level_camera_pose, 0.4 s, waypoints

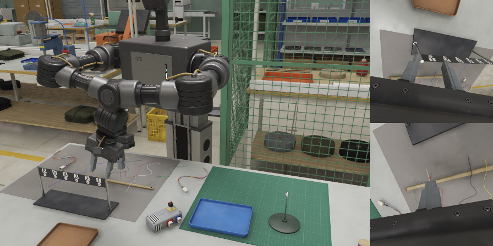R -258 638 1130, 4 98 -21, -90 12 41, 0. L -291 565 968, -29 95 10, -90 -31 31, 44. Base. Camera 1537, -1 38 92, 100 3 0
R436660533504598479410512541000 L427641492471595510410469531044 B500500500

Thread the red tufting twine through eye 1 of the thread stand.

R435659531505596472408515536000 L427641492471595510410469530044
